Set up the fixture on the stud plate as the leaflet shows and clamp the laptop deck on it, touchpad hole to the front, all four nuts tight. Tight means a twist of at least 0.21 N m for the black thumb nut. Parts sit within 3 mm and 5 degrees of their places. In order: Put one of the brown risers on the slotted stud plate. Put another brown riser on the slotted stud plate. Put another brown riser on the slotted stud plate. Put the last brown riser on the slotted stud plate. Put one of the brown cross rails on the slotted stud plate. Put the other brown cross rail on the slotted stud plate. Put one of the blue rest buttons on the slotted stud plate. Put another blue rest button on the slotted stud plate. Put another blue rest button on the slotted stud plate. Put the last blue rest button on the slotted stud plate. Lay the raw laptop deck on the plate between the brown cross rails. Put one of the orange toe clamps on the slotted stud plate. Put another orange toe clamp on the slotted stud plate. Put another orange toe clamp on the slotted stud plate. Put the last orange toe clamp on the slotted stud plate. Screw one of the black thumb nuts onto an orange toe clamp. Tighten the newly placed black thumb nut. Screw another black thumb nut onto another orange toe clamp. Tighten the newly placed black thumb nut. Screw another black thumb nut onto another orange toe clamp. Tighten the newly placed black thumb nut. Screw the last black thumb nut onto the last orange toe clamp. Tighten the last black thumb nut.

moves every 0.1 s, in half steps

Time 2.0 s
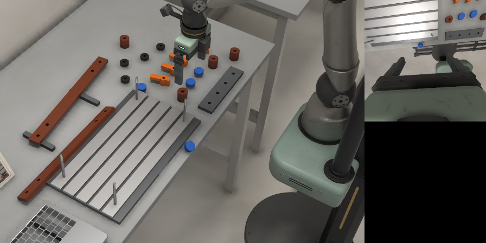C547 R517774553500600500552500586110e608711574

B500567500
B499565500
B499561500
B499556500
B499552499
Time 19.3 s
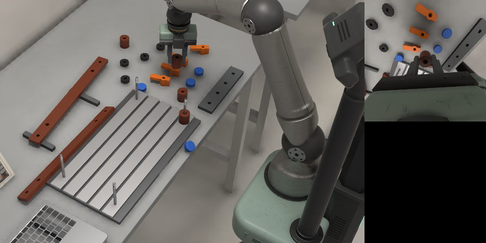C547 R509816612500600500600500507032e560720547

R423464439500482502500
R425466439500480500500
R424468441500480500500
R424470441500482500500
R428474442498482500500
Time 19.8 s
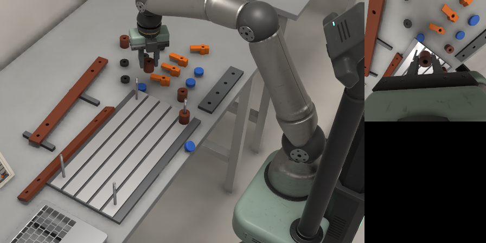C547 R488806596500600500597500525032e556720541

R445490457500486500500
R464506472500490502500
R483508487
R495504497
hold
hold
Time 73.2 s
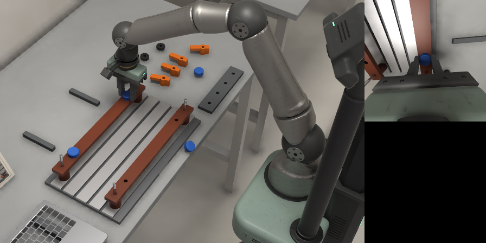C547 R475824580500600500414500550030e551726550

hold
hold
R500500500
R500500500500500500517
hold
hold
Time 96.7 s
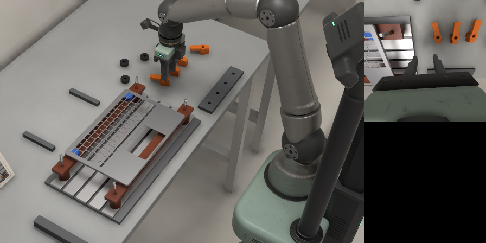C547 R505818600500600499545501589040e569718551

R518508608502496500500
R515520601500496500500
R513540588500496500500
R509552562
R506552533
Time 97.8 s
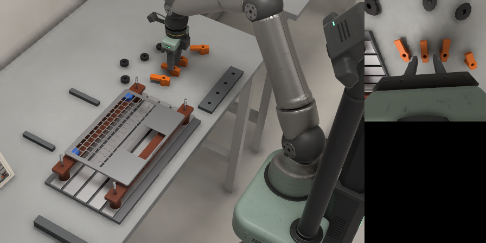C547 R510832627500600500542500591040e563728569

R499512498
R499526498
R500534500
R500532500
R500520500500498500500
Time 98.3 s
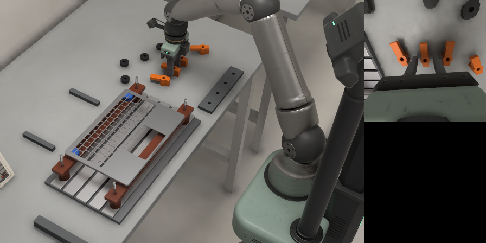C547 R510838627500600500542500591040e561730571

R498508500500498500478
hold
hold
hold
hold
hold
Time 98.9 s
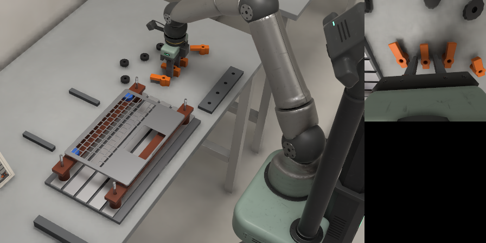C547 R510839627500600500542500591034e561730571

hold
hold
R500496500
R500484500500500500493
R500466500500500500504
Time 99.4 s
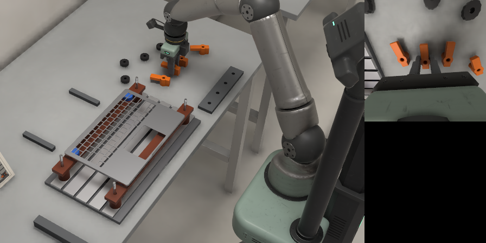C547 R510837627500600500542500591023e561730571

R499436498500502500500
R496410491500504500500
R486394476500510500500
R472396458500518498500
R454426430500528498500
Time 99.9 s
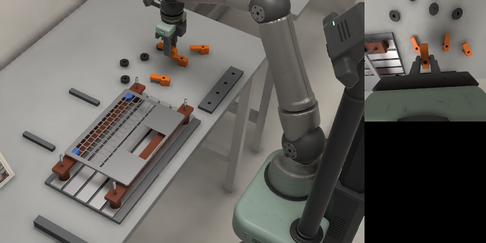C547 R505811619500600501552499586023e566723561

R441460407498538500500
R434484396498544500500
R432492394500544500500
R431496391500544500500
R431496391500546502500
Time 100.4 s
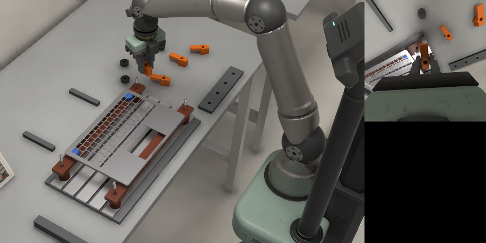C547 R488808593501600500579499561023e561720548

R430496393500546502500
R432496394500544500500
R432496394500544500500
R431496391500544502500
R431496391500544502500
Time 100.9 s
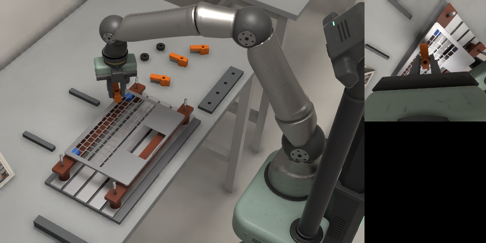C547 R467806560500600500598500518023e552722538

R432496394498546500500
R432496394498546500500
R432496394500544500500
R431496391500544502500
R432496394500546502500
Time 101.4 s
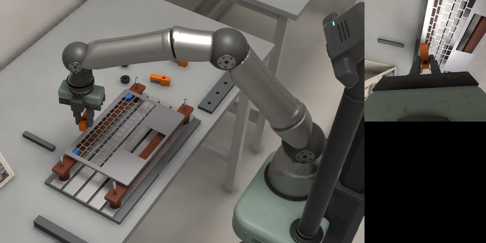C547 R448805530500600500597500475023e538730527

R435500399500544500500
R441504408500538500500
R457514433500528500500
R475520461500516502500
R488514482500508502500
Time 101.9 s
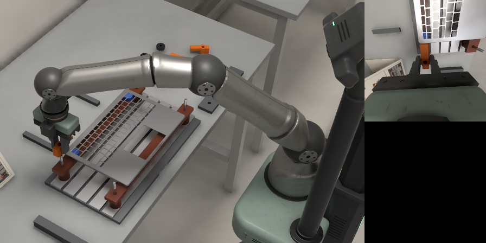C547 R436808512500600500586500450023e526742517

R497504497
hold
hold
R500500500
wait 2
R502506500
R502512500
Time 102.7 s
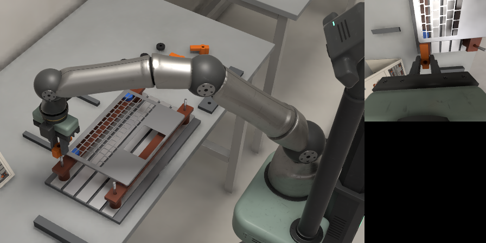C547 R436809512500600500586500449023e526742517

R502516500
R502522500
R500538500
R500550500
R500548500
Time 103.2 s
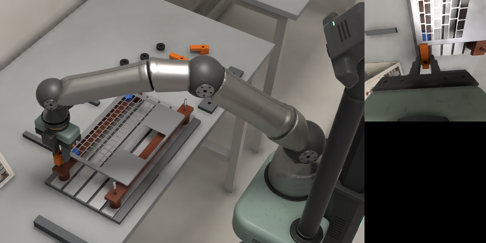C547 R436816512500600500586500449023e525743517

R500536500
R500520500
hold
hold
R500500500500500500517
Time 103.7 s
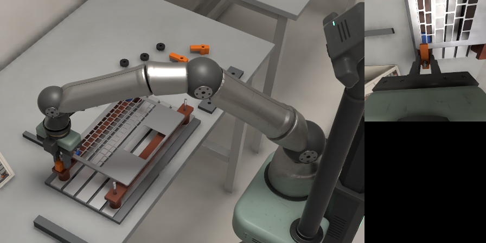C547 R436822512500600500586500449023e524744516

hold
hold
hold
R500492500
R500478500
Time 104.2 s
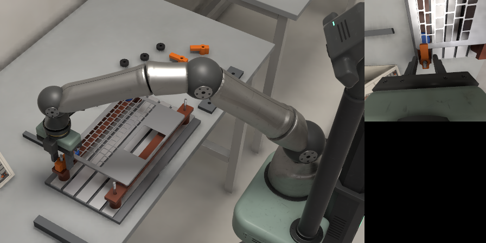C547 R436822512500600500586500449040e524744516

R504456507
R515432522500504500500
R533432550500510500500e536460528
R552456577500514500500
R566482597500518498500
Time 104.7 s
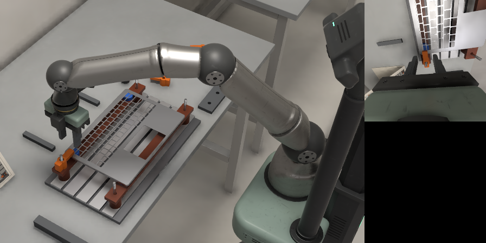C547 R443808523499600500583500444040e533735522

R571496601500520500500
R570504605500520500500
R572504605500520498500
R570506605500520498500
R571504603500520500500
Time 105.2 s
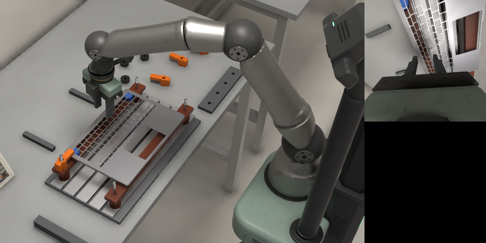C547 R461808548500600500572500430040e547724530

R571504603500520500500
R571504603500520500500
R570506605500520498500
R570504605500520498500
R571504603500520500500
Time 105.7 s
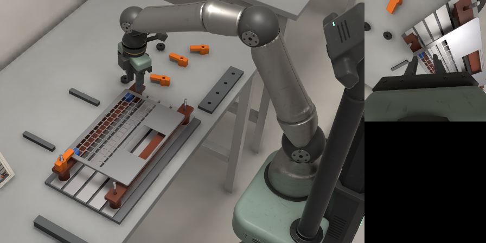C547 R483809580500600500555500417040e556720537

R570504605500520500500
R570504605500520500500
R571506603500520498500
R571504603500520498500
R568504604502520500500
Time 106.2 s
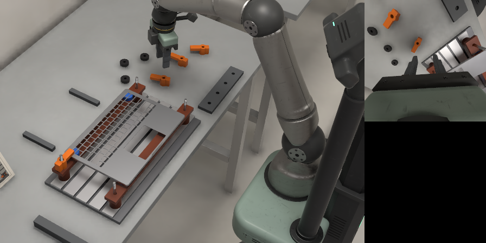C547 R501810606500600499540499408040e560720546

R572506605502520500500
R573506603500520500500
R569506602500520500500
R570506605500520500500
R567514600500520500500
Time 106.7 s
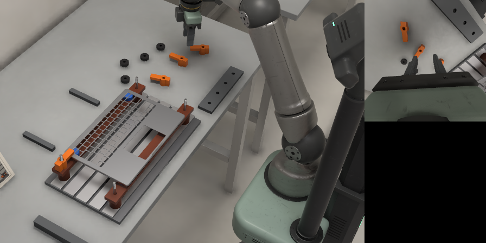C547 R522812638500600500519500402040e559725560

R562532590502518500500
R548550570502514499500
R531566547500510500500
R518568527
R510558511
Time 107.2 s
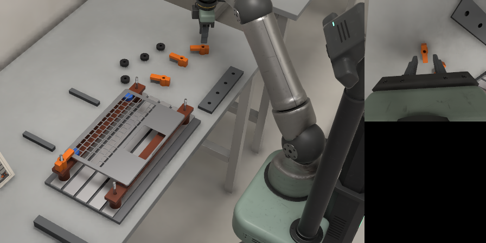C547 R534826655500600499508499400040e557734574

R502538500
R500518500
hold
hold
hold
hold
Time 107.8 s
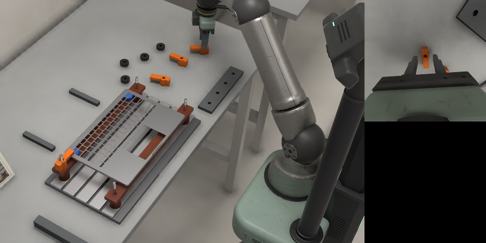C547 R535831655500600500508500400040e557736576

R500512500
R500526500e500506508
R500534500e499508512
R500532500e496508509
R498520500e497506505
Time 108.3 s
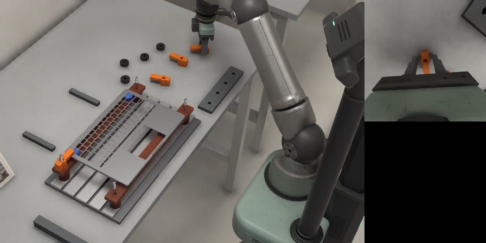C547 R535839655500600500508500400040e556738578

hold
R500500500
R500500500500500500478
hold
hold
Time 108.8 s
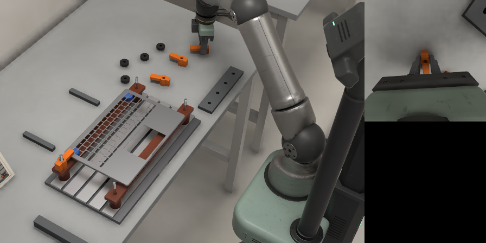C547 R535839655500600500508500400023e556738578

hold
R500498500
R500486500500500500493
R499470496
R496450476500494500504
R491436454500486500500
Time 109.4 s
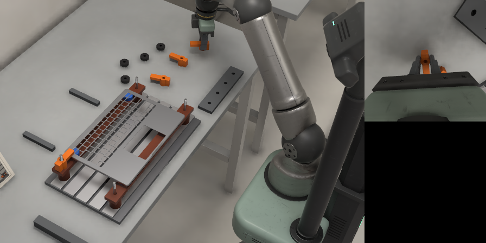C547 R534831651500600500511500401023e557735575

R487442429500478500500
R483458411500470498500
R482468402500468498500
R482472402498468500500
R484474401498468500500
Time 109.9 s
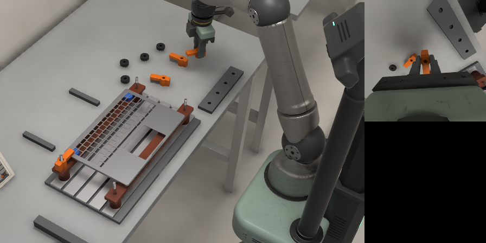C547 R529820626500600500539501408023e565721556

R482474400498468500500
R482474402498470500500
R482474402500470500500
R482474400500468500500
R482472400498468500500
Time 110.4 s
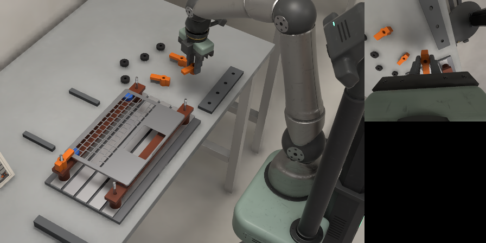C547 R524813599500600501565501424023e576713540

R482474402498468500500
R482474402498468500500
R482476402498470500500
R484484409500470500500
R489498431500478500500
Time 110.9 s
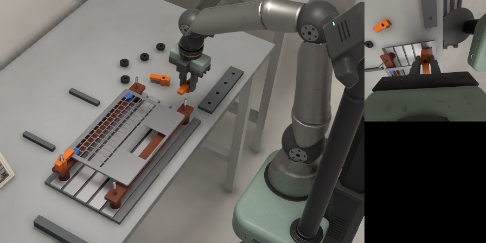C547 R519807573500600501584501446023e588710529

R491510456498486500500
R495510478
R498504493
hold
hold
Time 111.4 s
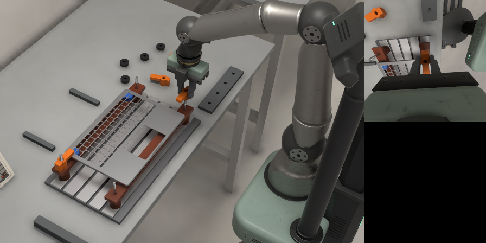C547 R518809569500600500586500449023e589710528

hold
R502506500
R500514500
R500522500
R500528500
R500538500
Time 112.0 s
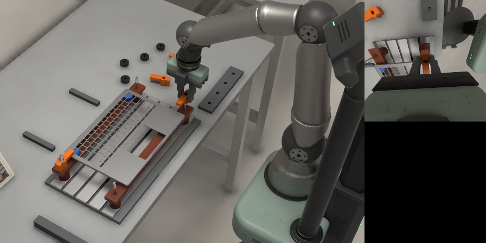C547 R518812569500600500586500449023e586710529

R500546502
R500540500
R500526500
R502512500
R500504500
